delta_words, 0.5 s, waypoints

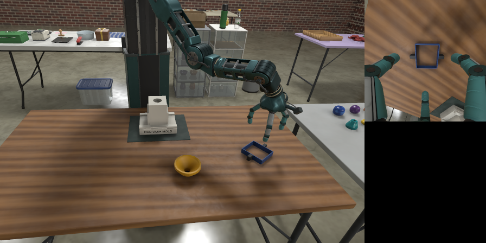R 351 491 745, 0 100 0, -98 0 -22, 121, tips 0 -69 153, 59 34 152, -60 35 152. Base. Camera 623, 2 54 84, 100 -5 0

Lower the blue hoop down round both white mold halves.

R down 57 tipaway 0 close 1t500500500i500500500m500500500 B500500500
